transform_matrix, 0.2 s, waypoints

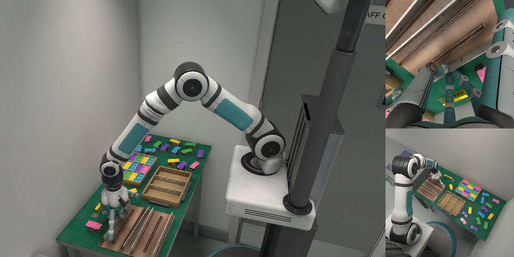R 574 185 30, 0 0 -100, 100 -6 0, 9, tips 0 -12 146, 111 -36 131, 8 10 147, -8 10 147, -112 -36 129. Base. Camera 144 918 917, 17 -84 -51, -97 -22 4
matrix: 0.058 0.998 0.002 0.574 0.998 -0.058 0.003 0.185 0.004 0.002 -1.000 0.030; gripper: 0.009; thumb: 0.000 -0.012 0.146; index: 0.111 -0.036 0.131; middle: 0.008 0.010 0.147; ring: -0.008 0.010 0.147; little: -0.112 -0.036 0.129
base: 0.000 0.000 0.000

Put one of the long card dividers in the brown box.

matrix: 0.057 0.998 0.002 0.574 0.998 -0.057 0.003 0.186 0.004 0.002 -1.000 0.028; gripper: 0.008; index: 0.113 -0.037 0.129; middle: 0.007 0.010 0.146; ring: -0.007 0.010 0.146; little: -0.113 -0.036 0.129
